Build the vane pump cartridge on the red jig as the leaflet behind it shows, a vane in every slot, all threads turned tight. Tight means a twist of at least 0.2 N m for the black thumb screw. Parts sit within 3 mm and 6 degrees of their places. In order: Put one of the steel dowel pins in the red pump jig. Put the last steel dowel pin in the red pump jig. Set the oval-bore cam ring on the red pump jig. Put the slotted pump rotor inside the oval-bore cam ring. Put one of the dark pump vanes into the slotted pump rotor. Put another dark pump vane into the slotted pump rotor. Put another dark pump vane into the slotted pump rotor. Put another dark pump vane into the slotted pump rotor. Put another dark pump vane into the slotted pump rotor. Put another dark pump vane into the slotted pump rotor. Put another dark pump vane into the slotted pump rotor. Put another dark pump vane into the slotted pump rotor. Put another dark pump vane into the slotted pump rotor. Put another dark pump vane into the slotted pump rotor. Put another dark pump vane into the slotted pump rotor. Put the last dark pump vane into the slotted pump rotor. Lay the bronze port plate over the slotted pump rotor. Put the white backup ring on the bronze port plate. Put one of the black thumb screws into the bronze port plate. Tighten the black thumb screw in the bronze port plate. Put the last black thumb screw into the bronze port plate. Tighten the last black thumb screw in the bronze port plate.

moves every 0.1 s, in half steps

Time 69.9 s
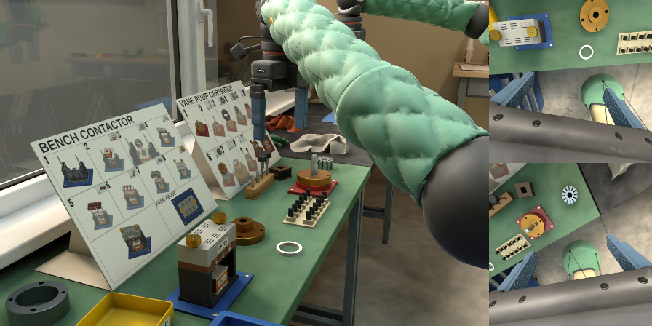C518 R575542592500600500567500574110e692505637 L515552456500600500567500574110e554539344

R504498500 L504496500
R515498516500504500500 L504496500
R533498541500508500500 L503496501500500500460
R551500564498512501500 L501506519500508500460
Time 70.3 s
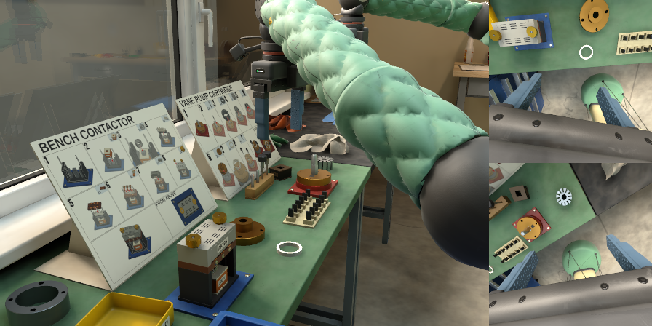C518 R579542598500600500570500571110e696505639 L515552456500600500568500574078e554539344

R563504578498516501500e562516527 L498522548500518500460e477478533
R563506576500516500500 L494530567499526503460e467476548
R551504564500514500500 L491532570500528500474
R546504555500512500500 L489532569500528500500
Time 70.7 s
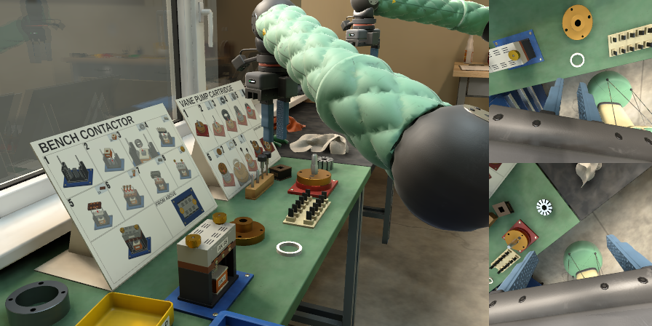C518 R591544613500600499578501563110e711509644 L513559470500600499580500559024e549534351

R552506561502514499500 L490532577501532502500
R561510573502516499500e556520516 L491536592503536501500
R567514581500516500500e562522516 L489540603502540499500
R564518580500516500500e558526516 L488542606500540500500
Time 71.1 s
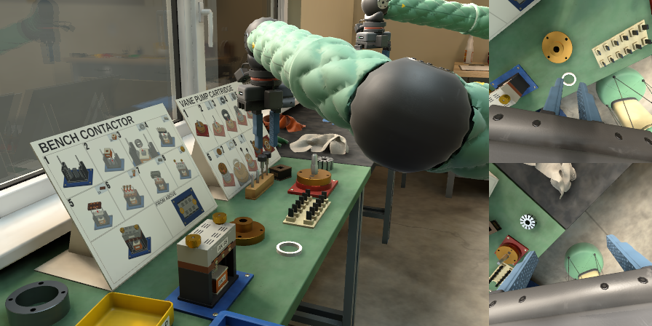C518 R604547630500600500585500553110e726513648 L510568491500600500594500535024e542524366

R550522562500514500500e544526513 L488544606501540502500
R533524541500508500500e525522509 L486544605501542502500
R519518520500504500500 L485546603503542501500
L487544602502540499500
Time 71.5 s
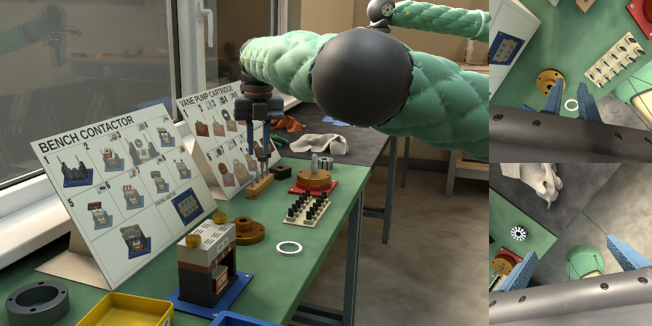C518 R610552638500600499587500548110e734517650 L506579514500600500600500504024e535517387

L487546604500542500500e467492618
L488546604501542502500e472496619
L488546600503538501500e475506615
L489548597503536501500e478514612
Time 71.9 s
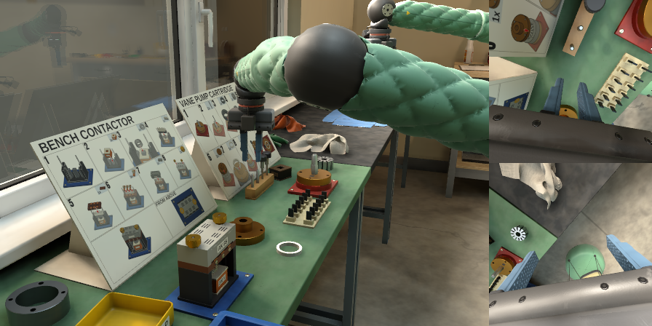C518 R610552638500600500588500548110e735517650 L503590537500600499596499474024e529516411

L492542576501530502500
L495536552501522502500
L497522525503512501500
L499506509
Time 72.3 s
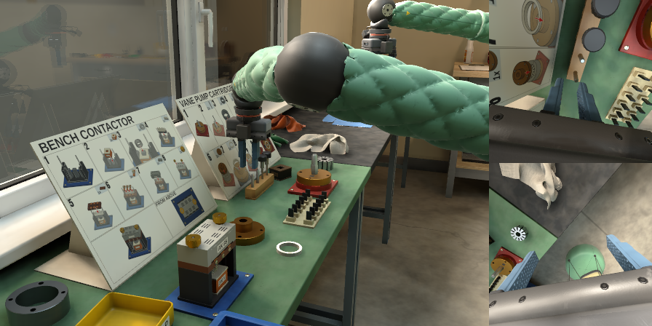C518 R610552638500600499587500548110e735517650 L502597547500600500592500460024e526519423

hold
L501496497500500500500
L501496497
hold
R502498499
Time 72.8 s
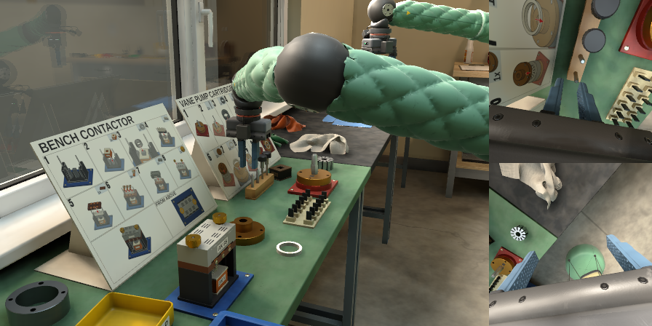C518 R610552638500600499588500548110e735517650 L502597547500600500592500460024e526520424

hold
R504494499 L503494497
L503492497
R503496497
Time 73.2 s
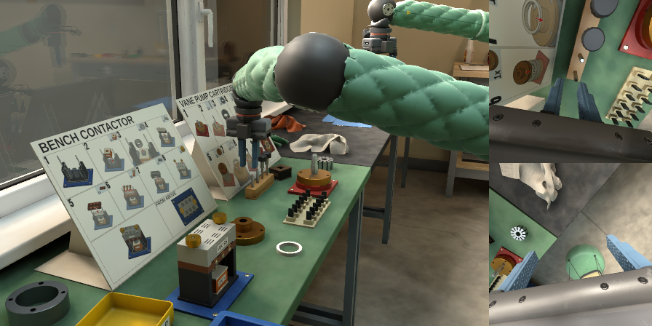C518 R610551638500600500587500548110e735517650 L502597547500600500592500460024e526519423

hold
L502498499
L504500499
L512514497
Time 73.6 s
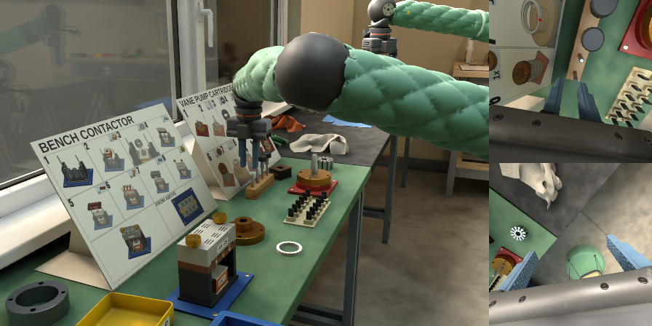C518 R610551637500600499587500548110e735517650 L502597547500600500592500460024e526520423

L519532494e495512515
L515540494
L507536497
L504524499
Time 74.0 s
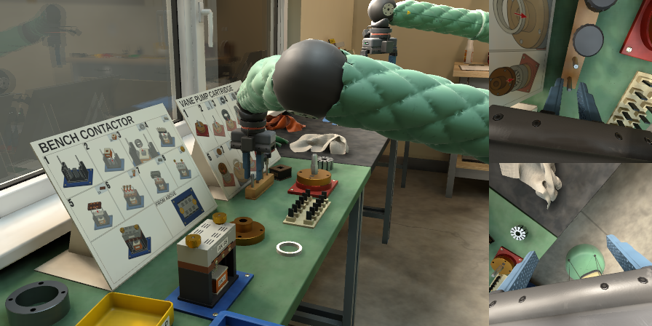C518 R610551637500600499587500548110e735517650 L505606546500600500592500460024e526522423

hold
hold
L501496497500500500476
hold
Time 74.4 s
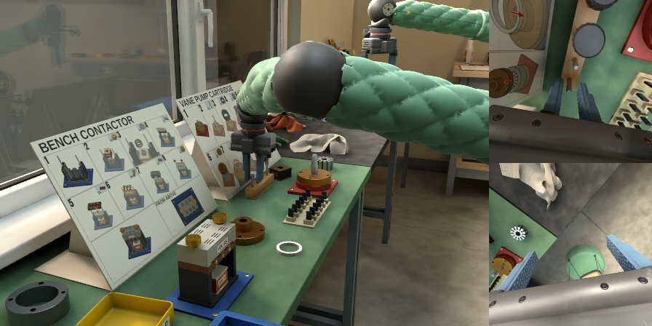C518 R610551637500600500587500548110e735517650 L505606546500600500592500460024e525523423

hold
hold
hold
hold
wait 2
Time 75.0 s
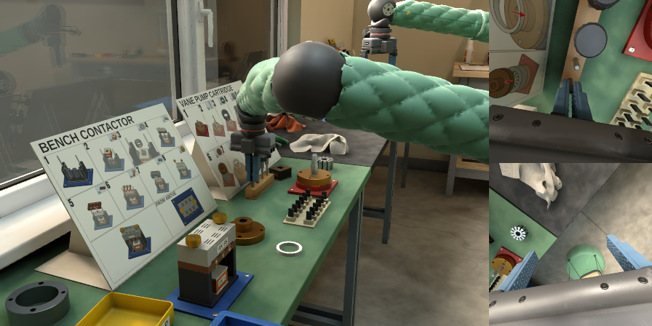C518 R610551637500600499587500548110e735517650 L504607546500600500592500460006e525523423

L504468499
L507440501e504484516
L527436513e507474523
L554448528e506476536
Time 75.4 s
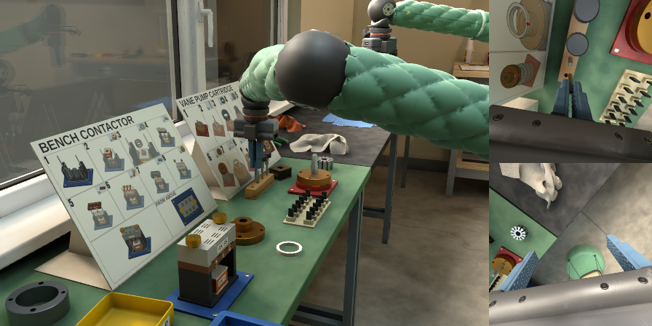C518 R610551637500600500587500548110e735517650 L508596548500600500592500460006e527518423

L578464544e504480554
L596476557e505480567
L607484563e507482577
L605494557e506488575
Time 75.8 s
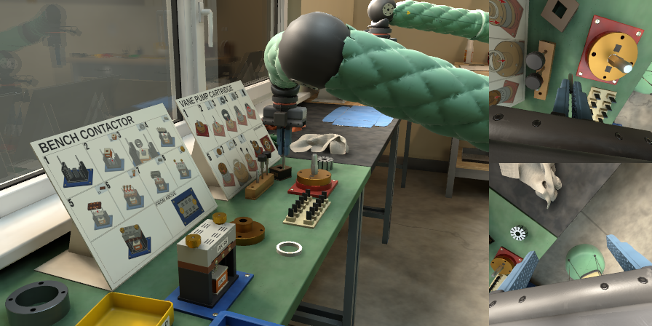C518 R610552638500600499587500548110e735517650 L529592560500600500592500460006e529512434

L579508542e504498563
L552514527e502504549
L524510512e500510532
L507502502
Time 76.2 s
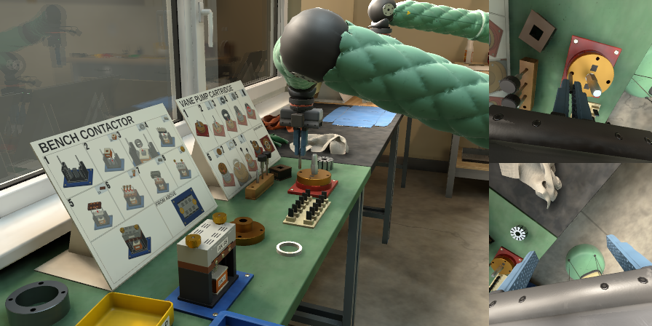C518 R610552638500600499587500548110e735517650 L539595566500600500592500460006e530511442

hold
L501496497
hold
L503500497
L505504496
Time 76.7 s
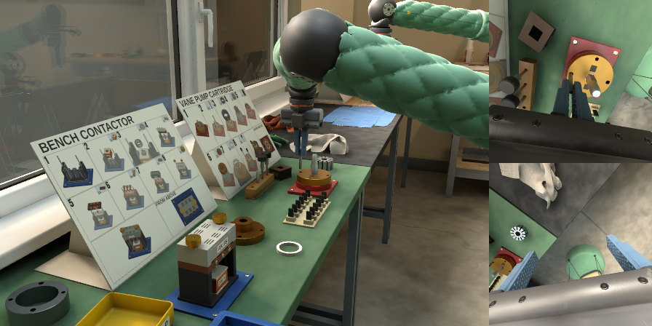C518 R610551638500600499587500548110e735517650 L539595566500600500592500460006e530511442

L504508494
L503508497
L501508497
L499508498
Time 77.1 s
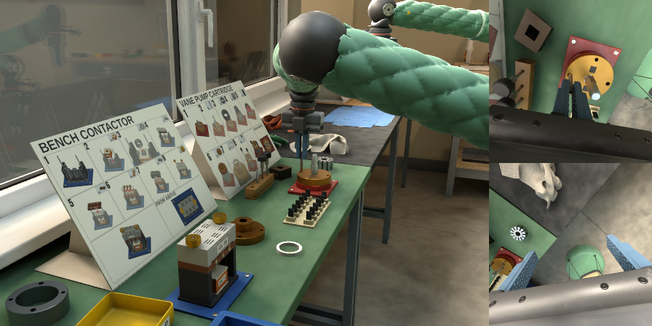C518 R610551638500600499587500548110e735517650 L540597566500600500592500460006e529512442

L501508497
L501508497
L501508497
L501508497
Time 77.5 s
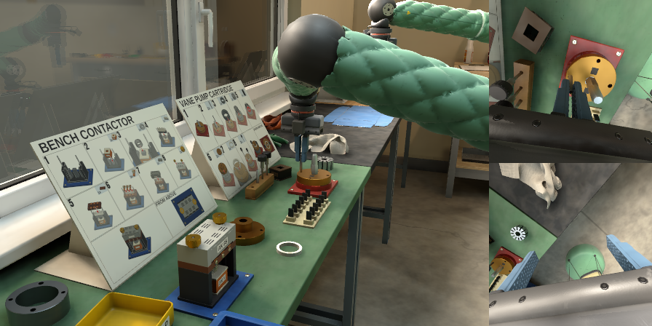C518 R610551638500600499587500548110e735517650 L539599566500600500592500460006e529513443

L501508497
L501508497
hold
hold
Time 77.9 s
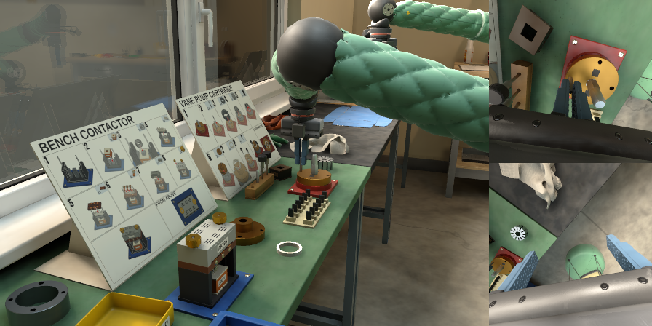C518 R610551638500600499587500548110e735517650 L539601566500600500592500460006e528514443

hold
L501498497500500500518
hold
hold
hold
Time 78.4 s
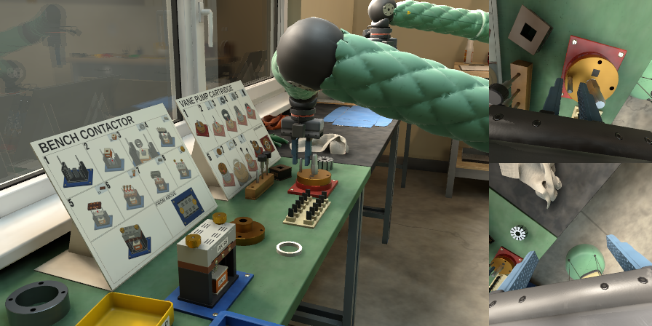C518 R610551638500600499587500548110e735517650 L539602565500600500592500460024e528514443

hold
hold
L501486497
L501462497e506486509
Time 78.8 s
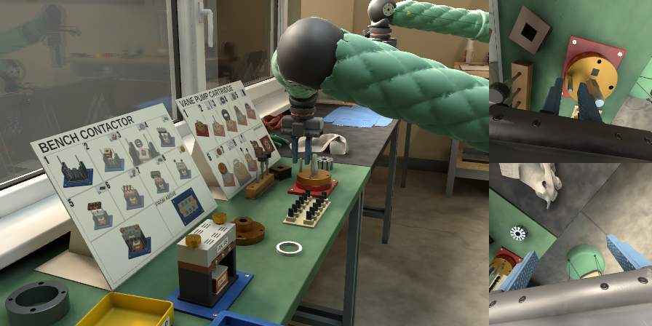C518 R610552638500600499587500548110e735517650 L539600565500600500592500460024e528514443

L489442494
L461436483
L429442472500502500500
L404458463e494512474
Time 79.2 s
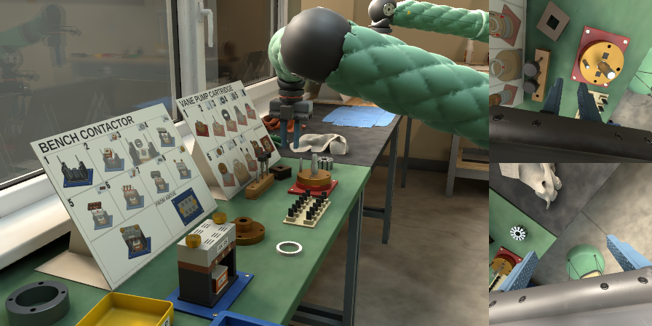C518 R611551638500600499587501548110e735517650 L528587562500600500591500459024e529511437

L396482460500502500500e493516477
L400518460e489530483
L426546471e486538497
L457556483e487538510
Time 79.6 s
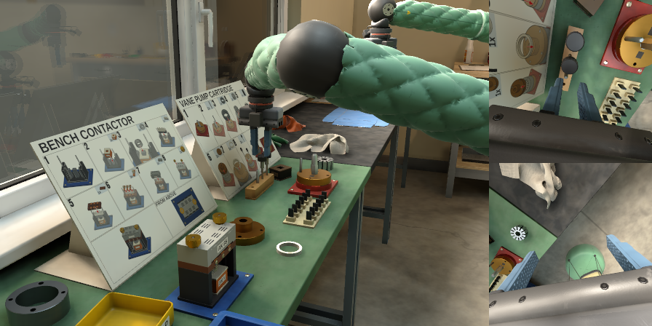C518 R610551637500600500588500548110e735517650 L509593555500600500591500459024e527515431

L484546493e491528514
L499524496
hold
hold
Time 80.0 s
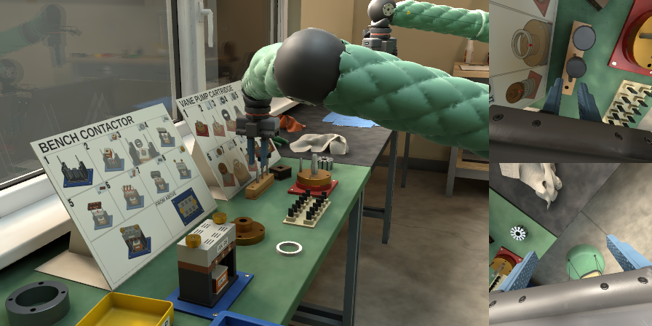C518 R610551637500600499587500548110e735517650 L508598554500600500591500459024e527518430

hold
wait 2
L503498501
hold
hold
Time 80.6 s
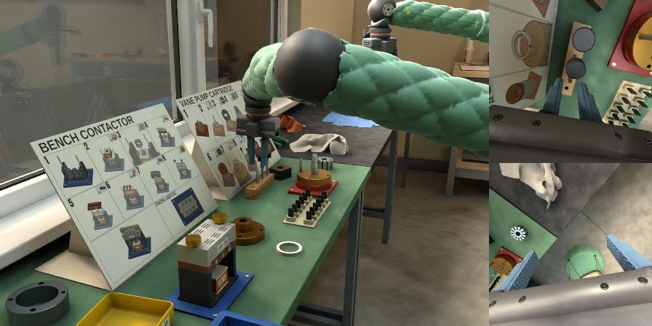C518 R610551637500600499587500548110e735517650 L508598554500600500591500459024e527518431

hold
L501516497
L501536497
L500540500
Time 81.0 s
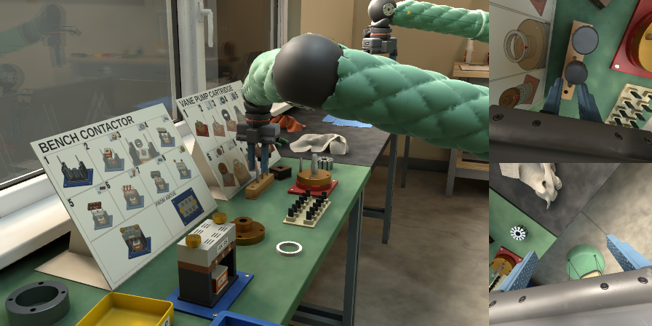C518 R610551637500600499587500548110e735517650 L508603554500600500591500459024e526520431

L500530500
L502516499
Le498504518
hold
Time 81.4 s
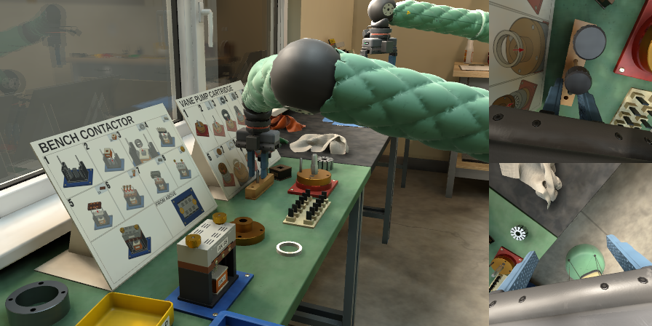C518 R610551637500600500587500548110e735517650 L508607555500600500591500459024e525522432

L501496497500502500476
L501498497
hold
hold
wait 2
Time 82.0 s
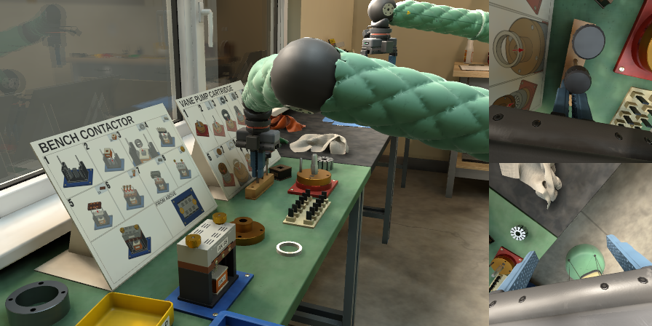C518 R610551637500600499587500548110e735517650 L508607554500600500591500458006e525522432

L502470499
L504442499
L510418498e509472507
L522408500e512466508
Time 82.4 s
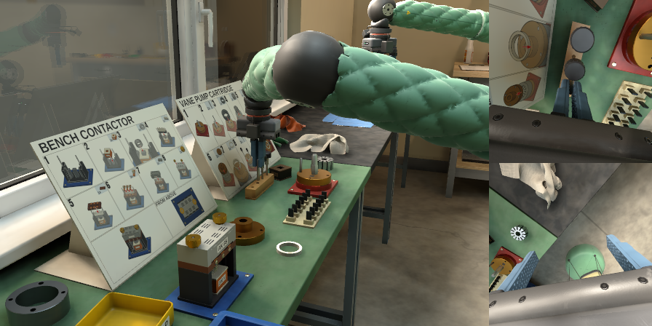C518 R610551637500600499587500548110e735517650 L509596554500600500591500458006e527518430

L544408502e513466510
L566416504e513466510
L586432505e512468515
L597448506e511472517
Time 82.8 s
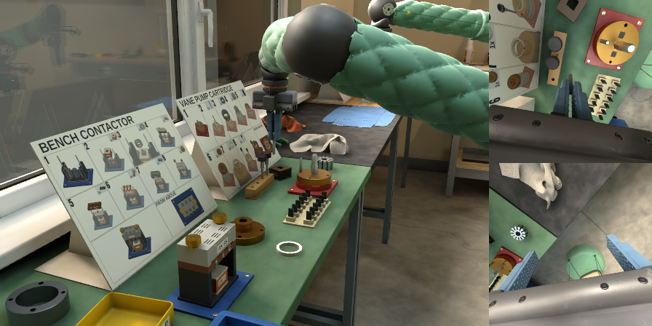C518 R610551637500600499587500548110e735517650 L522579555500600500591500458006e530509429

L607468505e509478522
L607490505e506484526
L605516505e504492531
L597538505e500502537
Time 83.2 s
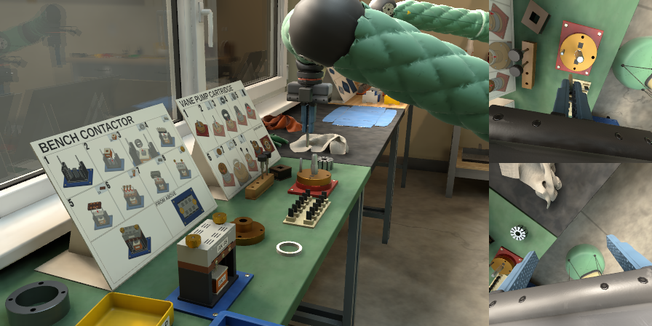C518 R610551637500600499587500548110e735517650 L545577557499600500591501458006e532503432

L576564502e493518537
L555578502e489528537
L530572499e487532533
L512550497e490526523
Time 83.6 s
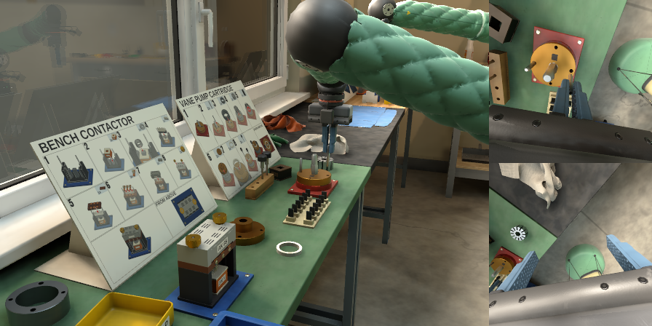C518 R610552638500600499587500548110e735517650 L557592558500600499591500458006e531507438

L503524497
hold
hold
hold
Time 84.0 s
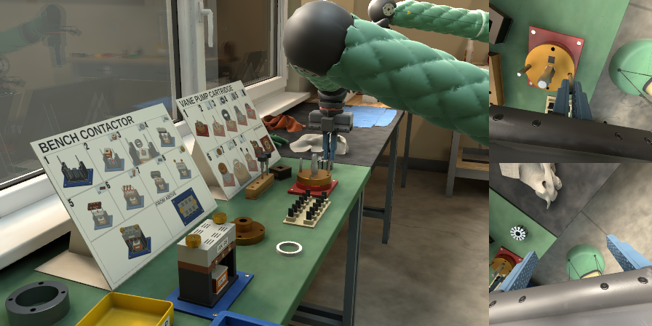C518 R610551637500600499587500548110e735517650 L558596558500600500591500458006e531508438

hold
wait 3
L499496496
hold
L501498497
